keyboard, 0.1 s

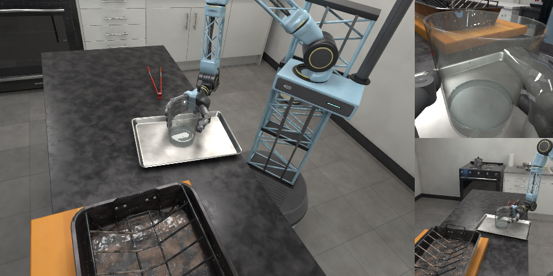R 1 683 838, -32 13 -94, -95 -2 32, 101, tips 0 -64 176, 30 64 179, 0 60 178, -30 56 178. Camera 1659, 9 67 74, 99 -13 0

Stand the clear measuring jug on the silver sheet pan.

> x1 thumb 0 -6 0 index 0 2 0 middle 0 4 0 ring 0 4 0
